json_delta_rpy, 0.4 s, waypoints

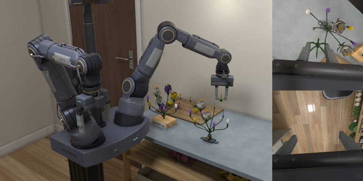R 359 -338 415, 0 0 -100, 0 100 0, 110. L 410 482 257, 0 0 -100, -88 -48 0, 36. Base. Camera 1238 -1063 973, -63 68 -36, 74 67 -4

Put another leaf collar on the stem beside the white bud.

{"right": {"position": {"x": -0.3, "y": 0.4, "z": 0.1}}, "left": {"position": {"x": 26.8, "y": -15.8, "z": -22.3}, "rotation": {"roll": -0.1, "pitch": 0.0, "yaw": 2.0}}, "base": {"forward": 0.1, "left": -0.2, "turn_left": 0.0}}
